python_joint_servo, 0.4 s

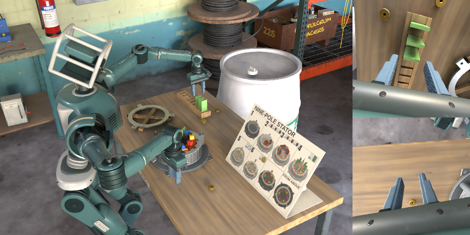R joints 126 71 -123 124 -81 85 21, 361 -301 133, 1 0 -100, -49 87 0, 30. L joints 106 45 -117 60 108 -82 -58, 572 400 123, 1 0 -100, -93 -36 -1, 50. Torso joints 381. Base. Camera 279 -1450 1130, 7 85 -53, 99 -12 -5
right.servo_j([2.193, 1.238, -2.148, 2.172, -1.407, 1.476, 0.359])
right.gripper.move(0.030)
left.servo_j([1.858, 0.790, -2.049, 1.043, 1.886, -1.435, -1.015])
left.gripper.move(0.050)
torso.move(0.381)
base.move(0.000, 0.000, 0.000)

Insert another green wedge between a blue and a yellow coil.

left.servo_j([1.799, 0.793, -2.042, 1.047, 1.869, -1.382, -1.010])
